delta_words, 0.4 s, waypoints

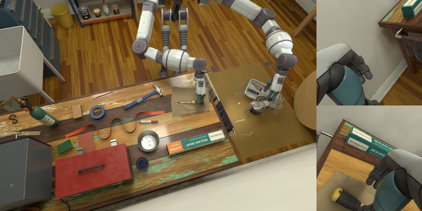R 299 1100 612, 0 100 -7, -1 -7 -100, 50, tips 21 22 153, 29 93 155, 6 93 155. L 791 1071 626, 0 100 -2, 14 2 99, 50, tips 21 -23 153, 30 -93 154, 6 -93 155. Base. Camera 1192, 0 90 44, 100 0 0

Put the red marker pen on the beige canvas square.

R left 35 down 1 near 16 close 11t500506500i500494500m500495500 L right 0t500500500i500501500m500501500 B500500500
